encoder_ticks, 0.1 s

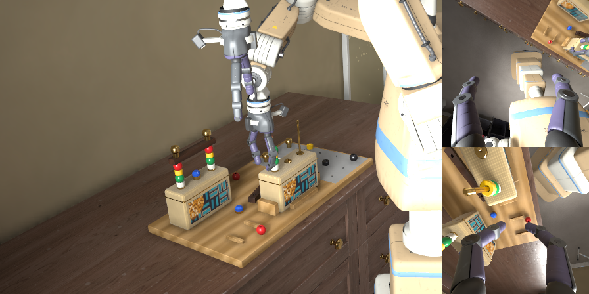R joints 116 11 -121 97 -62 20 44, 404 -148 191, 2 0 -100, -65 76 -2, 33, tips 0 -25 146, 0 25 146. L joints 162 -1 -145 83 -49 76 -104, 375 166 474, 0 0 -100, 0 -100 0, 126, tips 0 75 146, 0 -74 147. Torso joints 549. Base. Camera 157 1274 858, 22 -89 -39, -97 -19 -12
3363,2177,674,3153,1347,2271,2552,33,0,-25,146,0,25,146,3891,2041,402,2996,1492,2916,864,126,0,75,146,0,-74,147,549,0,0,2048

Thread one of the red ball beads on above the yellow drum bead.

3332,2117,650,3112,1386,2265,2449,33,0,-25,146,0,25,146,3891,2041,401,2996,1492,2917,863,126,0,75,146,0,-74,147,549,0,0,2048
